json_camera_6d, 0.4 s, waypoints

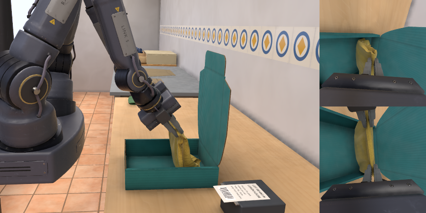R 52 73 927, 56 65 51, 78 -62 -7, 6. L 36 41 1051, 62 76 18, 78 -62 -7, 8. Base. Camera 458, 3 -97 -25
{"right": {"position": [0.052, 0.073, 0.927], "rotation": [-0.269, -0.439, 0.857, 0.781, -0.620, -0.072], "gripper": 0.006}, "left": {"position": [0.036, 0.041, 1.051], "rotation": [-0.064, -0.185, 0.981, 0.779, -0.623, -0.066], "gripper": 0.008}, "base": [0.000, 0.000, 0.000]}

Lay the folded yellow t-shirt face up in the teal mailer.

{"right": {"position": [-0.026, 0.139, 0.938], "rotation": [-0.250, -0.449, 0.858, 0.834, -0.550, -0.045], "gripper": 0.005}, "left": {"position": [-0.042, 0.107, 1.061], "rotation": [-0.070, -0.179, 0.981, 0.835, -0.548, -0.040], "gripper": 0.006}, "base": [0.000, 0.000, 0.000]}
